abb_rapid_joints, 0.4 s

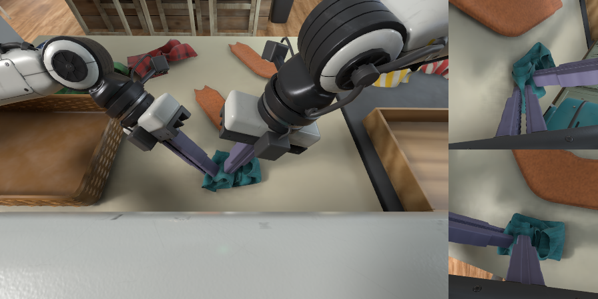R joints 114 33 -103 133 -78 57 -83, 290 -13 815, 0 34 -94, -1 -94 -34, 0. L joints 80 52 -83 127 113 -61 45, 287 30 804, -26 -62 -74, -29 -69 67, 8. Torso joints 193. Base. Head 0 60. Camera 137 0 1145, 50 0 -87, 0 -100 0
T_ROB_R: MoveAbsJ [113.9,33.3,-103.5,132.9,-77.5,57.0,-83.0], vmax, fine, tool0;
T_ROB_R: g_MoveTo 0.0;
T_ROB_L: MoveAbsJ [80.0,51.7,-83.2,126.6,113.1,-61.0,44.7], vmax, fine, tool0;
T_ROB_L: g_MoveTo 7.7;
Set_torso [192.7];
Set_base [0.0,0.0,0.0];
Set_head [0.0,59.9];

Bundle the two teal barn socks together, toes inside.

T_ROB_R: MoveAbsJ [113.3,35.5,-104.3,134.3,-78.7,56.9,-83.9], vmax, fine, tool0;
T_ROB_R: g_MoveTo 0.3;
T_ROB_L: MoveAbsJ [79.9,51.7,-83.2,126.6,113.1,-61.0,44.7], vmax, fine, tool0;
T_ROB_L: g_MoveTo 4.3;
Set_base [-0.1,0.0,0.0];
